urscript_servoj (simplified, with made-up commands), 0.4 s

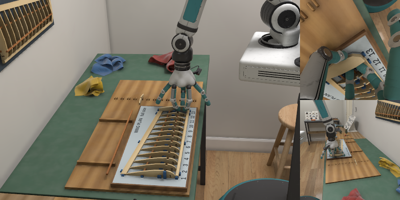R joints -28 27 134 23 18 -96, 377 205 43, -2 12 -99, -22 97 13, 25, tips 0 -21 146, 98 -32 140, 12 17 146, -12 16 147, -97 -31 141. Torso joints 717. Base. Camera -86 1622 840, 34 -82 -46, -93 -36 -5
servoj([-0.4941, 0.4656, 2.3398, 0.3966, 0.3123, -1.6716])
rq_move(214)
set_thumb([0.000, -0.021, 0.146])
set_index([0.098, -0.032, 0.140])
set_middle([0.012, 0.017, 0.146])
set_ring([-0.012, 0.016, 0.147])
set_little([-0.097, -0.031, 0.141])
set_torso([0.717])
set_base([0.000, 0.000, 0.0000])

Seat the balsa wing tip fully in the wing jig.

servoj([-0.4972, 0.4568, 2.3639, 0.4386, 0.2658, -1.7203])
rq_move(238)
set_thumb([0.000, -0.018, 0.145])
set_index([0.097, -0.032, 0.140])
set_middle([0.011, 0.015, 0.145])
set_ring([-0.012, 0.012, 0.145])
set_base([0.000, 0.000, 0.0001])
